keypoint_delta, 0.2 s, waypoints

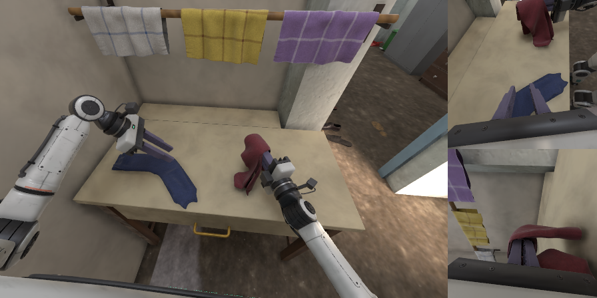R 115 435 406, -31 0 95, -12 99 -4, 6. L -196 459 383, 55 83 14, 24 0 -97, 38. Base. Head 6 49. Camera 1339, 0 75 66, 100 0 0

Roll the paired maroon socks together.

R507504500502495500501504500 L500500500 B500500500
